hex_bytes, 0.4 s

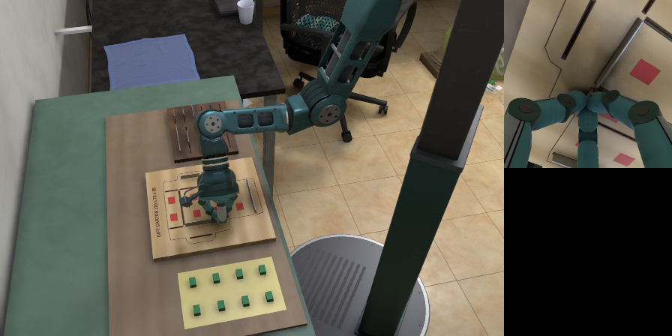R -81 977 800, 0 100 0, -21 0 98, 0, tips 0 -11 152, 7 4 152, -6 4 152. Base. Camera 1016, 0 71 70, 100 0 0

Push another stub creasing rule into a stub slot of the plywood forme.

800800800800800800EB08007B88018368268037C3826801800800800
